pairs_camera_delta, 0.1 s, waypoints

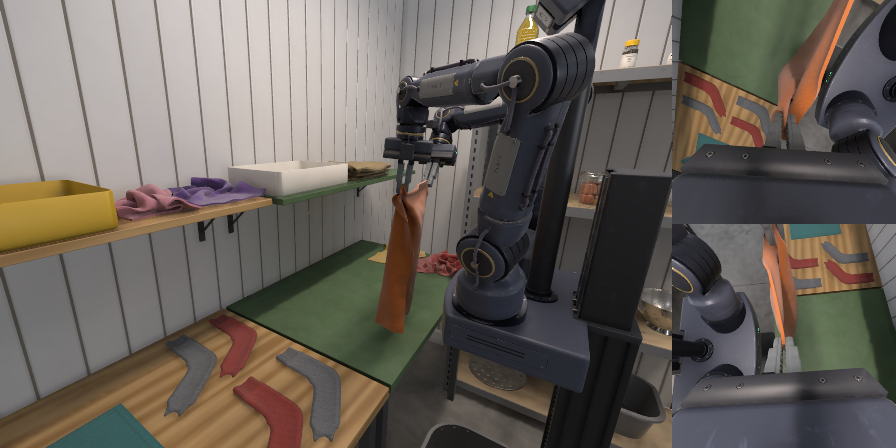R 275 -125 958, -34 91 -24, -82 -16 56, 4. L 167 -89 807, -7 94 32, 96 15 -23, 6. Base. Camera 585, 1 -96 -27

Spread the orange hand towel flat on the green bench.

R: position x=-11 y=+37 z=+19 rotation rx=+0.6 ry=-0.1 rz=-0.1 grip=+2 | L: position x=-10 y=+39 z=+22 rotation rx=-0.2 ry=-0.6 rz=-0.2 grip=+1 | base forward=+0 left=+1 turn_left=+0.0
